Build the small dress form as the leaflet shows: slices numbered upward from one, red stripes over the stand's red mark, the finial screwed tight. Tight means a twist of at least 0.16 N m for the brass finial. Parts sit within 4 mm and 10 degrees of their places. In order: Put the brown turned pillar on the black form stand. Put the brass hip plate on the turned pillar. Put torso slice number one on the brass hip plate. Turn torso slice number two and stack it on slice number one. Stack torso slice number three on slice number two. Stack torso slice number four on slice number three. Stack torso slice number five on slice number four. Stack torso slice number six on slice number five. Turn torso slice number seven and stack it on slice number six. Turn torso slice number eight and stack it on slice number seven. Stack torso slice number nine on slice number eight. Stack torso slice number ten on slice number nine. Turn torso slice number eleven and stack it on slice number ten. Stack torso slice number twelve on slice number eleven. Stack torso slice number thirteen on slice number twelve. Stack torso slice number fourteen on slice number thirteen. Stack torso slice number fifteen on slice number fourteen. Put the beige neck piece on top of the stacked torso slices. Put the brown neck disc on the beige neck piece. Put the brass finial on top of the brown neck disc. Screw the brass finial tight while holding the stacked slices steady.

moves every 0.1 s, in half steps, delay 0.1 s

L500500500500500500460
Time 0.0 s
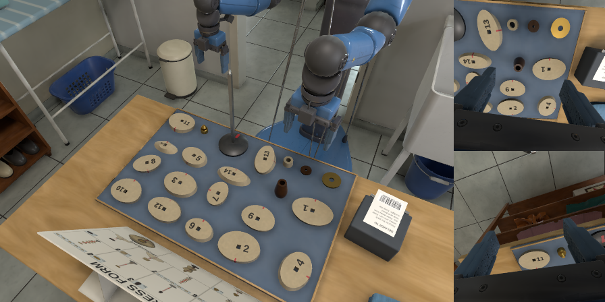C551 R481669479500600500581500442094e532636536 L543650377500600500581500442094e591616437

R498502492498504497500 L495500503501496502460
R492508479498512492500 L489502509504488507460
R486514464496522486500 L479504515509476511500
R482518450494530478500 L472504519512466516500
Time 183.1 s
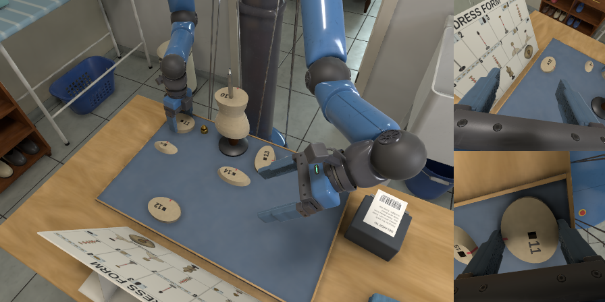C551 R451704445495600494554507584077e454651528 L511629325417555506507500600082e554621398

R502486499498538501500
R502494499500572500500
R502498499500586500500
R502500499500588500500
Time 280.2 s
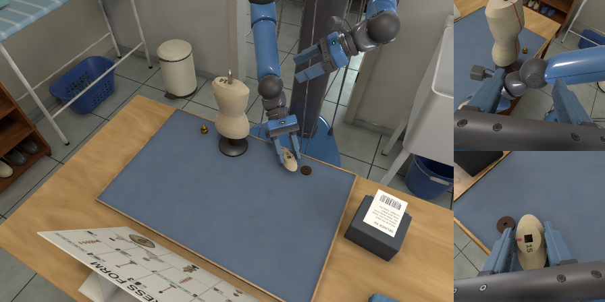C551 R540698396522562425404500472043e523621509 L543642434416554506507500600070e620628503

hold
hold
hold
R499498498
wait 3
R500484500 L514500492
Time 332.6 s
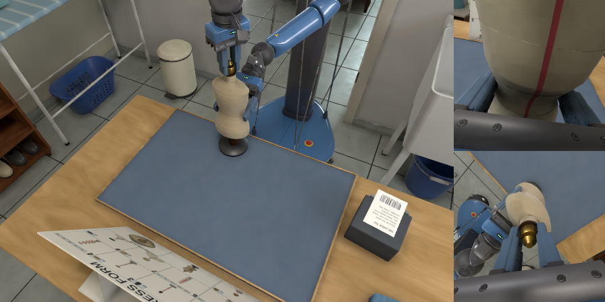C551 R497629419500600499409500458025e509579498 L495666416454527416412500548086e585621506

R500500500500532500500
hold
hold
hold
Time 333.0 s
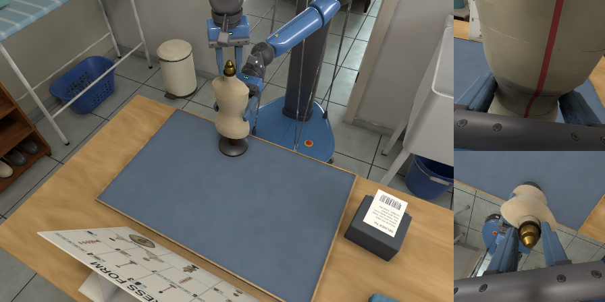C551 R497629419500600499400500491033e509579498 L495666416454527416412500548086e585621506

hold
hold
R502498499500450500500
R502498499500402500500
R500498500500386500500
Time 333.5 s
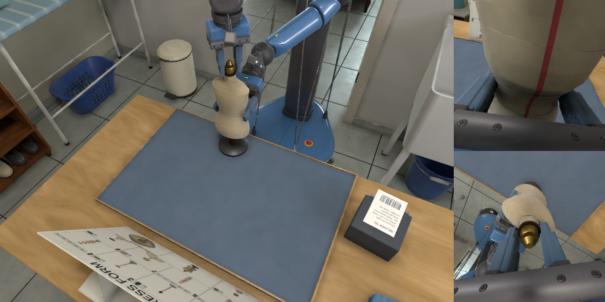C551 R497629419500600499406500466033e509578498 L495666416454527416412500548086e585621506

R501500502500384500500
R501500502500384500500
R500500500500384500500
R500500500500382500500
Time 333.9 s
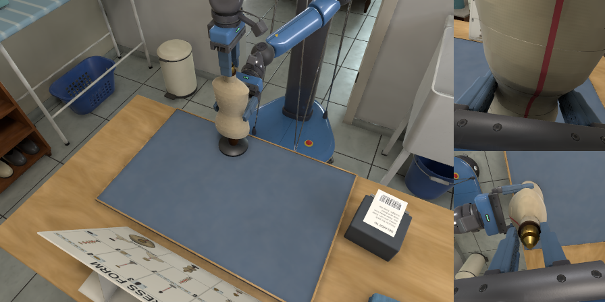C551 R497629419500600500467500406033e509579498 L495666416454527416412500548086e585621506

R500498500500382500500
R500498500500384500500
R500500500500384500500
R500500500500384500500
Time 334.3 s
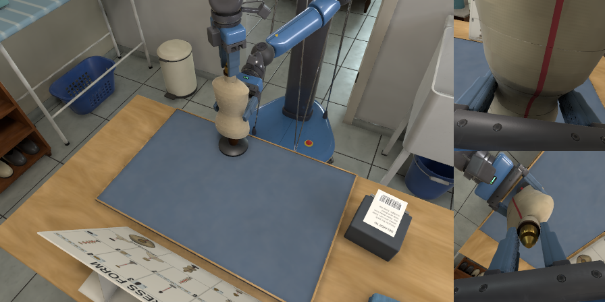C551 R497629419501600500552500415033e508578497 L495666416454527416412500548086e585621506

R500500500500384500500
R501500502500384500500
R501500502500384500500
R500498500500382500500
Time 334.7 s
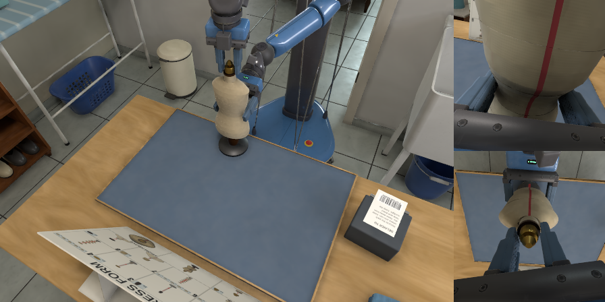C551 R497629419501600500599499486033e508578497 L495666416454527416412500548086e585621506

R500498500500382500500
R500500500500384500500
R501500502500384500500
R500498500500384500500
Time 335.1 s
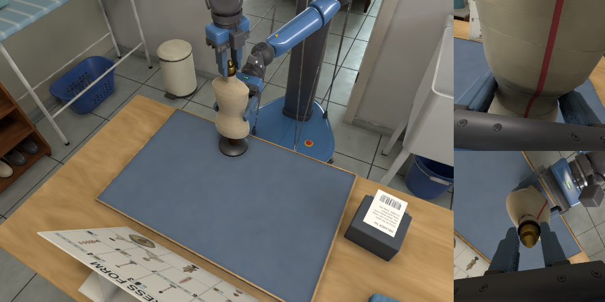C551 R497629419500600501573499568033e508577497 L495666416454527416412500548086e585621506

R500500500500384500500
R500500500500384500500
R500498500500384500500
R500498500500382500500
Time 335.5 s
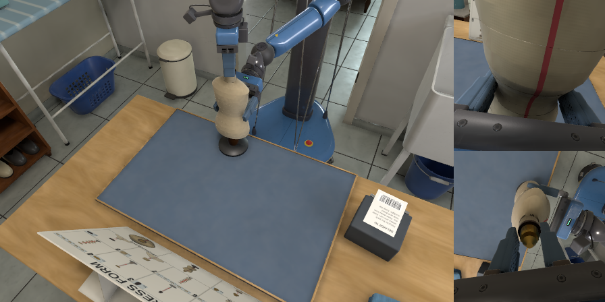C551 R497629419500600501494499600033e509577497 L495666416454527416412500548086e585621506

R501500502499382498500
R501500502499384498500
R500500500498392501486
R500500500498428501500
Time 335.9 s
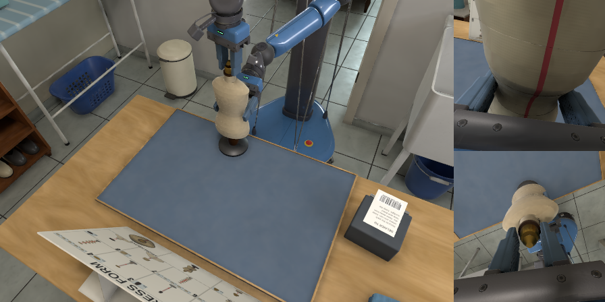C551 R497629419500600500419500559033e509578497 L495666416454527416412500548086e585621506

R500500500500470500500
hold
R500498500500498500500
hold
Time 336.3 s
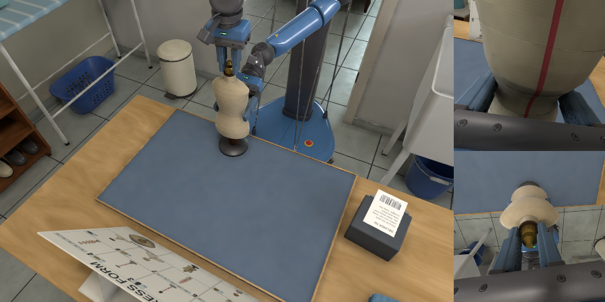C551 R497629419500600500408500539026e509578497 L495666416454527416412500548086e585621506

hold
hold
R500500500500500500490
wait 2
R500500500500550500500
R500500500500600500500
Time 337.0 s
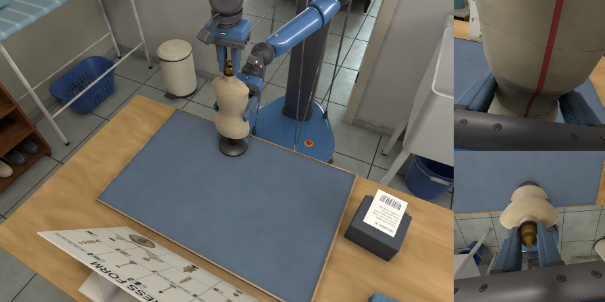C551 R497629419500600500410500543026e509578497 L495666416454527416412500548086e585621506

R500500500500614500500
R502500499500616500500
R502500499500616500500
R501500502500616500500
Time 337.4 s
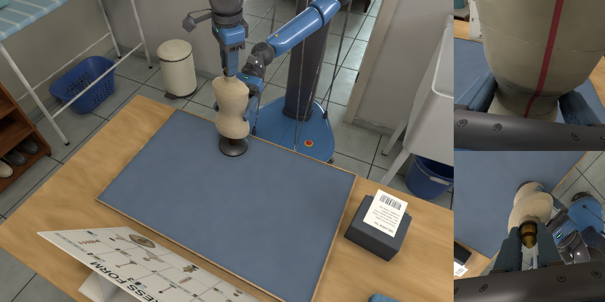C551 R497629419500600500474500597026e509578497 L495666416454527416412500548086e585621506

R500500500500618500500
R502500499502618499500
R502500499500616500500
R500500500500616500500
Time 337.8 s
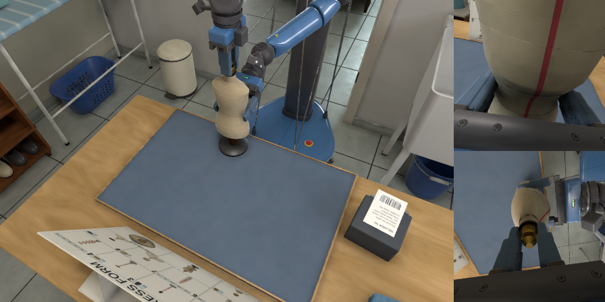C551 R497629419500600500559500581026e508577497 L495666416454527416412500548086e585621506

R500500500502616499500
R502500499502616499500
R502500499500618500500
R500500500500618500500
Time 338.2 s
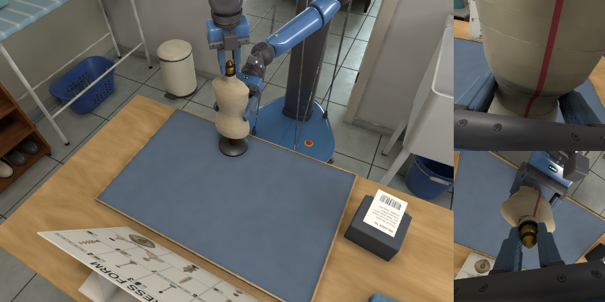C551 R497629419500600501600500506026e508577497 L495666416454527416412500548086e585621506

R500500500500616500500
R500500500500616500500
R502500499500616500500
R500500500500616500500
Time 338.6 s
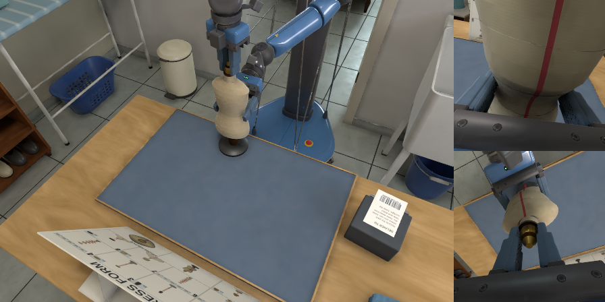C551 R497629419501600500568500426026e508578497 L495666416454527416412500548086e585621506

R500500500500616500500
R500500500500618500500
R500500500500618500500
R500500500500616500500
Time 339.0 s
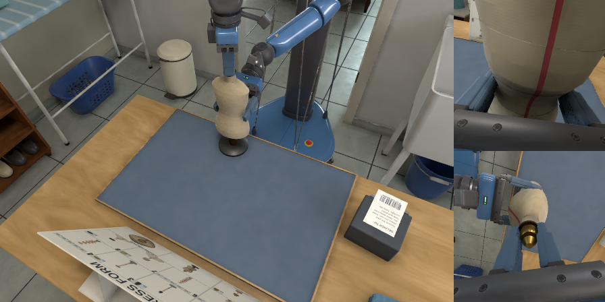C551 R497629419500600500486500401026e508578498 L495666416454527416412500548086e585621506

R500500500500616500500
R500500500500618500500
R500500500500618500500
R500500500500610500510
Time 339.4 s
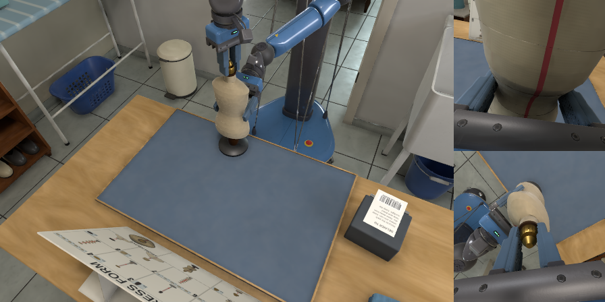C551 R497629419500600499414500449026e509579498 L495666416454527416412500548086e585621506

R500500500500570500508
R500500500500530500500
hold
hold
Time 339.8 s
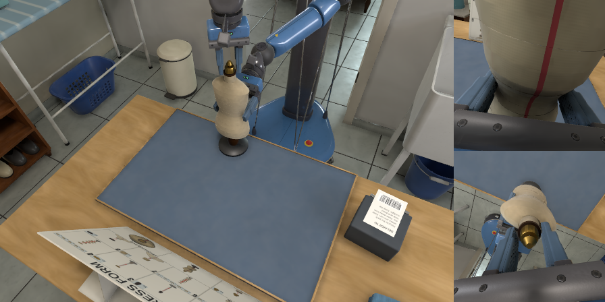C551 R497629419500600500400500491036e509579498 L495666416454527416412500548086e585621506

hold
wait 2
R501500502500452500500
R500500500500404500500
R500500500500386500500
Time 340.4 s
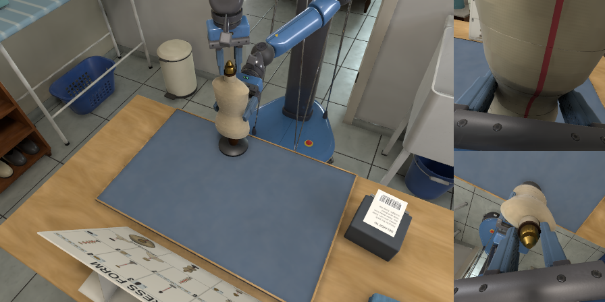C551 R497629419500600500403500476034e509579498 L495666416454527416412500548086e585621506

R500498500500386500500
R501498502500386500500
R500498500500384500500
R500500500502384499500
